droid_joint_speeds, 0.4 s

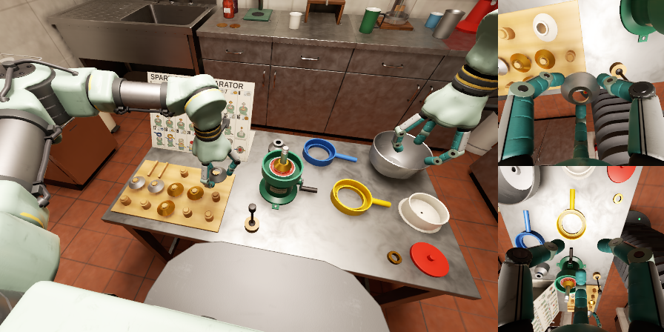R joints 109 50 -99 97 -116 115 35, 503 -299 1069, 0 0 -100, -89 45 0, 54, tips 0 -35 147, 30 17 147, -30 17 146. L joints 93 40 -99 116 -121 99 -24, 440 171 942, 0 0 -100, 36 -93 0, 53, tips 0 34 147, 30 -17 147, -30 -17 147. Torso joints 381. Base. Head 11 50. Camera 102 14 1411, 63 12 -77, 19 -98 0

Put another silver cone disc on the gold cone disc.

[0.00, 0.00, 0.00, 0.00, 0.00, 0.00, 0.00, 0.62, 0.000, 0.000, 0.000, 0.000, 0.000, 0.000, 0.000, 0.000, 0.000, 0.19, -0.62, 0.09, -0.67, 0.19, 0.17, -0.14, 0.73, 0.000, 0.000, 0.000, 0.000, 0.000, 0.000, 0.000, 0.000, 0.000, 0.000, 0.000, 0.000, 0.000, 0.00, 0.00]
